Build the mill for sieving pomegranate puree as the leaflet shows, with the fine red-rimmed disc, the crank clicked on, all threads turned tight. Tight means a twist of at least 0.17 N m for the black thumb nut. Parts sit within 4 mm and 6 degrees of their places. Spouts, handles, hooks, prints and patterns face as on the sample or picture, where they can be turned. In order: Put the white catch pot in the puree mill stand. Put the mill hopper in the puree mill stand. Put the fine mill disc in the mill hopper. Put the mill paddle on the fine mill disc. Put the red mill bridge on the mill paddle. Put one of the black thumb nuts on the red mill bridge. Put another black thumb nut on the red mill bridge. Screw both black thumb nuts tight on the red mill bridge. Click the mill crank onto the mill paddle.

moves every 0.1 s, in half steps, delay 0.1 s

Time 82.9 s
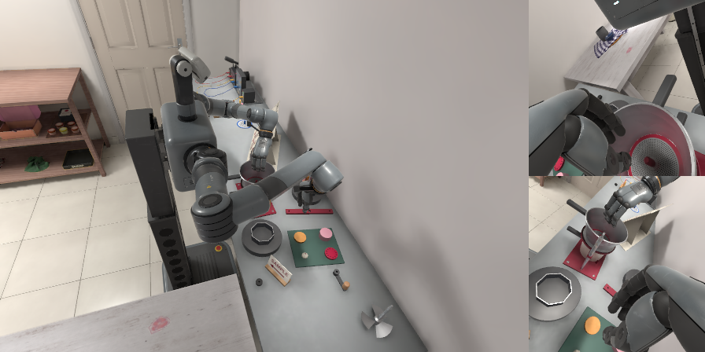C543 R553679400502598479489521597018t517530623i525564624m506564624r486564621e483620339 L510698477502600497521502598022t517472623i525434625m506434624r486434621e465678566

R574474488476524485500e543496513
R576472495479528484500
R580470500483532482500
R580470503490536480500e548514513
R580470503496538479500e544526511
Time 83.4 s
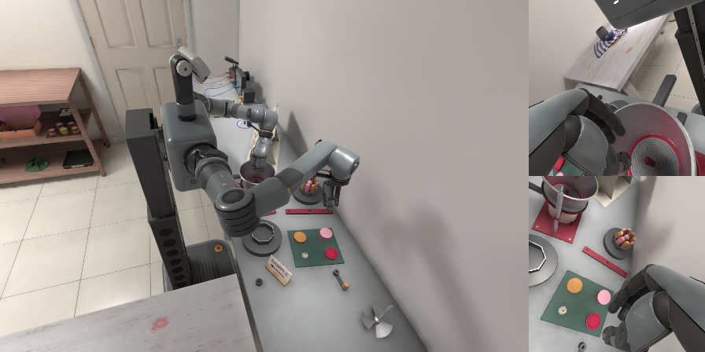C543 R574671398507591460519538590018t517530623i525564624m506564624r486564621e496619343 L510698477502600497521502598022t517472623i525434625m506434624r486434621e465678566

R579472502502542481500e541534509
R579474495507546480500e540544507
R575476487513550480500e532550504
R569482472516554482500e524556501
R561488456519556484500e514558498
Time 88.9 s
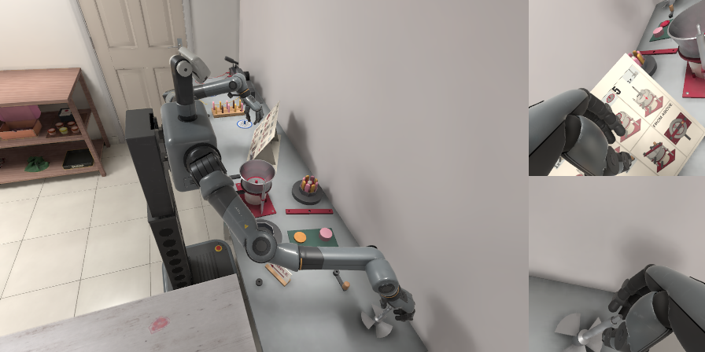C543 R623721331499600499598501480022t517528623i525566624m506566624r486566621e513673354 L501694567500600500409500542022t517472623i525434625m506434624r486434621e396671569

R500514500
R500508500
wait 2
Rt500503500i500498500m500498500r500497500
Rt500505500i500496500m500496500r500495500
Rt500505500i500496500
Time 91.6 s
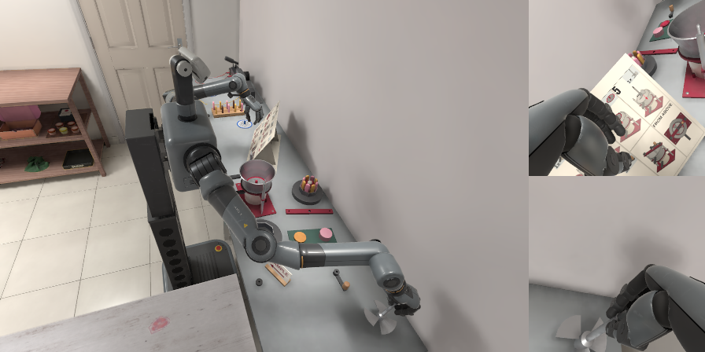C543 R624711331499600499598501480002t516538623i524556625m506556624r487550621e513670353 L501694567500600500409500542022t517472623i525434625m506434624r486434621e396671569

hold
hold
R490490517500492500500e485496486
R481482536500484500500e472496477
R468472556501476498500
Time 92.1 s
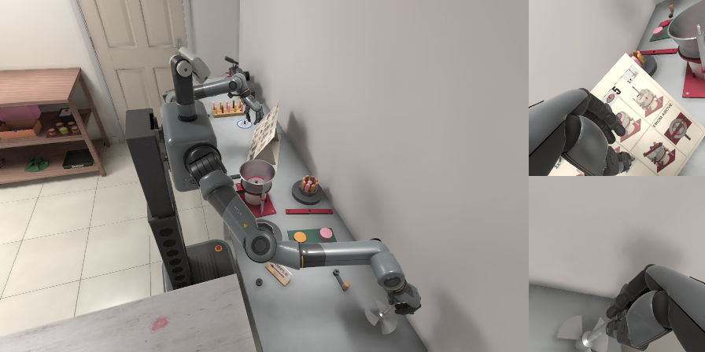C543 R623710332499600499598501482002t516538623i524556625m506556624r487550621e512669352 L501694567500600500409500542022t517472623i525434625m506434624r486434621e396671569

R460462573503468500500
R457458577502464501500
R457460577500464500500
R457462580503464500500
R455460579503464500500
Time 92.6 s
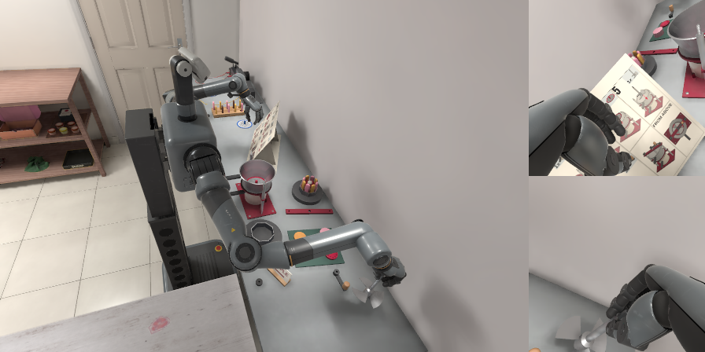C543 R613701351500600499599500511002t516538623i524556625m506556624r487550621e501669344 L500694567500600500409500542022t517472623i525434625m506434624r486434621e396671569

R453462575502464501500
R451462575502462501500t504517494i499487495
R449462577502462501500
R448462576502464501500
R446464575502464501500
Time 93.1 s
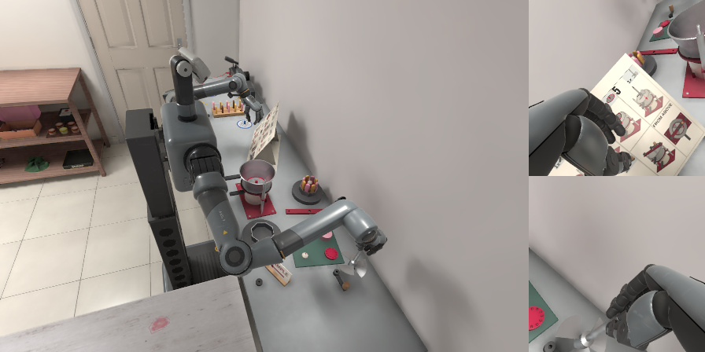C543 R600691372500600500590500544002t516538623i524556625m506556624r487550621e496668342 L501694567500600500409500542022t517472623i525434625m506434624r486434621e396671569

R447464573503464500500e495494496
R447464573503464500500
R447464573502464501500
R445466573502464501500
R445466573502464501500
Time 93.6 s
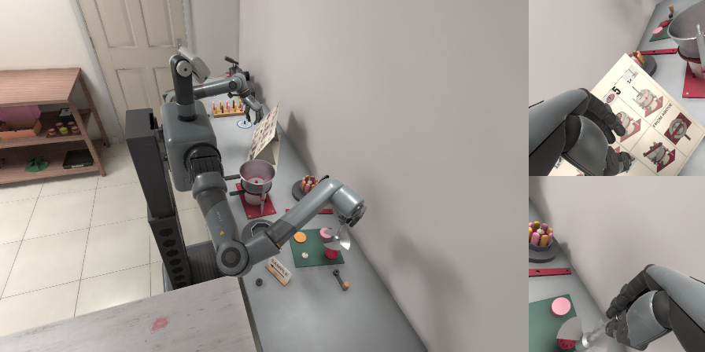C543 R586682392500600501571499571002t516537623i524556625m506555624r487550621e495667341 L500694567500600500409500542022t517472623i525434625m506434624r486434621e396671569

R443466572502464501500
R440466570502462501500
R438468569503464502500
R440468570503464502500
R440468570502464501500
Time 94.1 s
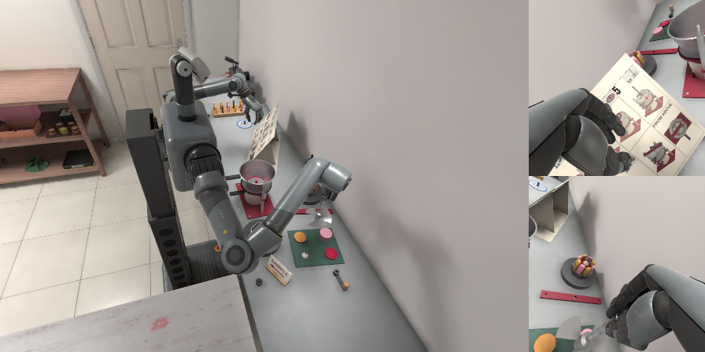C543 R570673412499600502543499590002t516537623i524556625m506555624r487550621e499666342 L501694567500600500409500542022t517472623i525434625m506434624r486434621e396671569

R440468570502464501500
R438468569502464501500
R438468569502464501500
R438468569502464501500
R440468570503464502500
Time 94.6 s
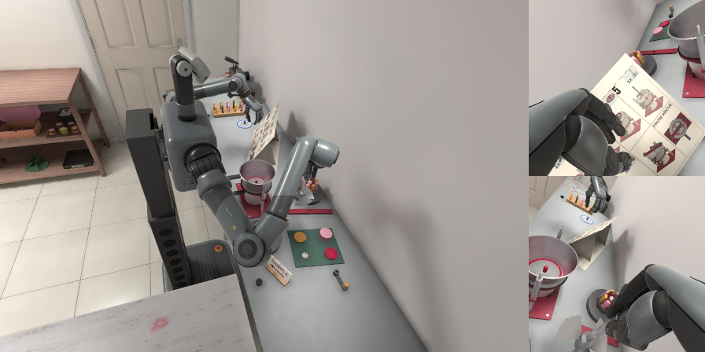C543 R553665431498600502510499600002t516537623i524556625m506555624r487550621e507663346 L501694567500600500409500542022t517472623i525434625m506434624r486434621e396671569

R440470570503464502500t504517494i499486494m500495498
R439470571502464501500
R437474570503466500500
R435480569503466502500
R434488568503464502500
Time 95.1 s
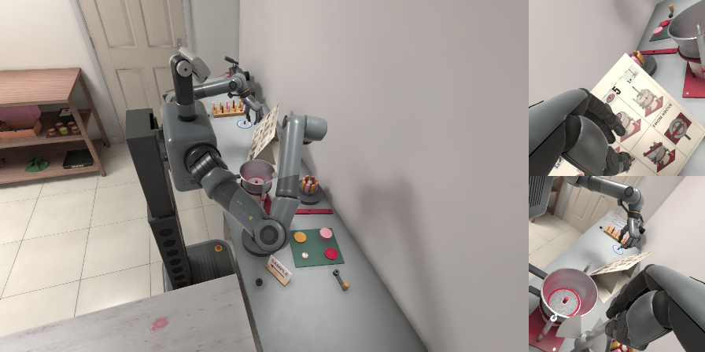C543 R536657450496600502476497597002t516537623i524555625m506555624r487550621e522659357 L501694567500600500409500542022t517472623i525434625m506434624r486434621e396671569

R432498567502464501500
R433512565502464501500
R439526561502466501500
R443546555502466501500
R451562545502468501500
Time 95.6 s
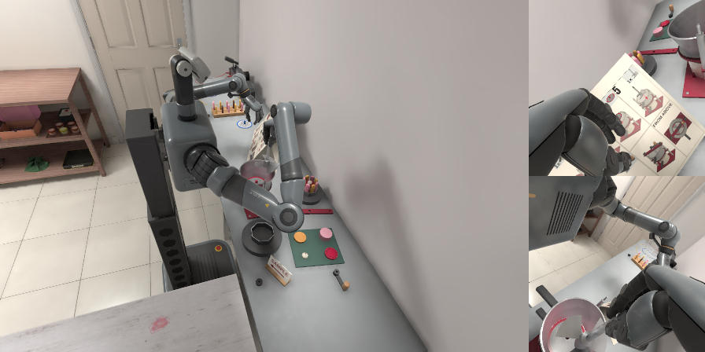C543 R518659468494600501445496583002t516537623i524555625m506555624r487550621e534660375 L501694567500600500409500542022t517472623i525434625m506434624r486434621e396671569

R467576530502476501500
R484584515502486501500e487536498
R492582504
R498572499
R500552497
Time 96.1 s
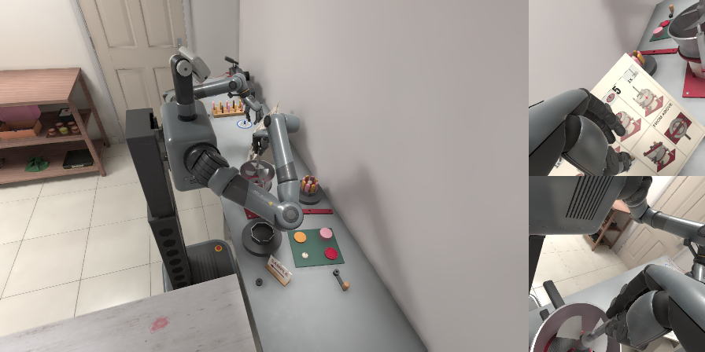C543 R510679476493600500430495571002t516537623i524555625m506555624r487550621e533669380 L501694567500600500409500542022t517472623i525434625m506434624r486434621e396671569

R500530500
R499514502
R500506500
hold
hold
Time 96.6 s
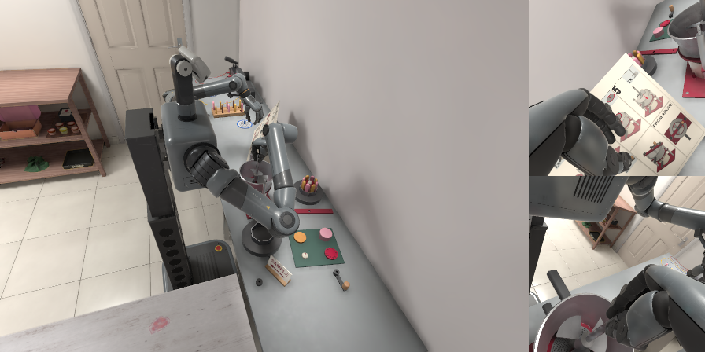C543 R510688475493600500430495571002t516537623i524555625m506555624r487550621e530673378 L501694567500600500409500542022t517472623i525434625m506434624r486434621e396671569

hold
hold
hold
R500500500501498498500
R502504501
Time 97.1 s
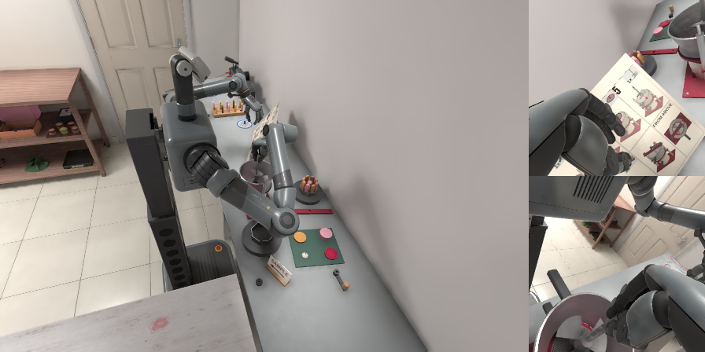C543 R510688475493600500430495571002t516537623i524555625m506555624r487550621e530673378 L501694567500600500409500542022t517472623i525434625m506434624r486434621e396671569

R502506501500498500500
R502508501500496500500
R502508501
R499508502
R497508500
